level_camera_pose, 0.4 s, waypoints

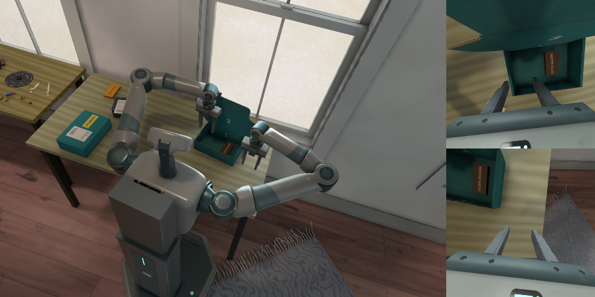R 271 1255 923, -1 100 0, 91 0 -41, 60. L 43 1257 1158, 0 100 0, 89 0 -45, 66. Base. Camera 2178, 8 77 63, 99 -11 0
R568814481499600500591500459060 L511814540500600500589500455066 B500500500

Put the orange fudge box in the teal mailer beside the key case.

L493814558500600500589500455066 B500501500
